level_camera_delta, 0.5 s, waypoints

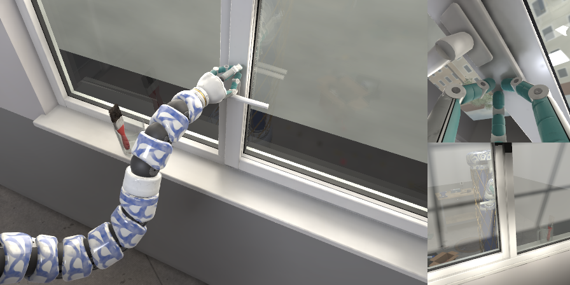R 67 645 871, 66 0 75, -35 -88 31, 11, tips 0 -14 146, 11 6 146, -12 7 147. Camera 1159, 0 74 67, 100 0 0

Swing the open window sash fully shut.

R571512450500495500503t500500500i502502501m500501500
